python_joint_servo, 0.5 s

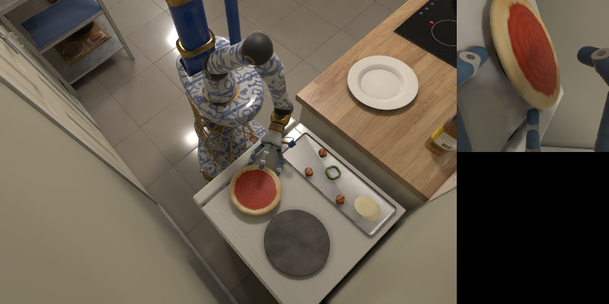R joints -16 37 12 134 78 -80 48, 496 -39 44, 62 -74 -26, -57 -65 50, 109, tips 0 -63 146, 54 31 146, -54 31 146. Torso joints 462. Base. Camera 869 -254 1135, -42 11 -90, 47 88 -11
arm.servo_j([-0.283, 0.643, 0.214, 2.346, 1.364, -1.396, 0.839])
arm.gripper.move(0.109)
arm.move_thumb(0.000, -0.063, 0.146)
arm.move_index(0.054, 0.031, 0.146)
arm.move_middle(-0.054, 0.031, 0.146)
torso.move(0.462)
base.move(0.000, 0.000, 0.000)

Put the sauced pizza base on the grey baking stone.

arm.servo_j([-0.239, 0.646, 0.177, 2.327, 1.294, -1.355, 0.826])
arm.move_thumb(0.000, -0.063, 0.147)
arm.move_index(0.054, 0.032, 0.146)
arm.move_middle(-0.054, 0.032, 0.146)
